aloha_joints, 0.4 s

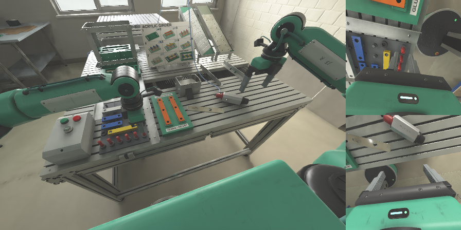R joints 80 82 -56 112 -83 112 -150, 449 -491 181, 0 -1 -100, 0 -100 1, 110. L joints 90 22 -84 114 93 -96 4, 455 11 84, -1 0 -100, -100 -2 1, 28. Torso joints 490. Camera 130 -25 480, 65 -20 -74, -30 -95 0
[1.579, 0.385, -1.459, 1.994, 1.629, -1.667, 0.062, 0.25, 1.393, 1.436, -0.982, 1.949, -1.444, 1.961, -2.613, 1.00, 0.490]

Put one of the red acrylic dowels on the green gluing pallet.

[1.565, 0.385, -1.484, 1.996, 1.606, -1.646, 0.062, 0.25, 1.384, 1.441, -0.987, 1.954, -1.448, 1.947, -2.614, 1.00, 0.495]
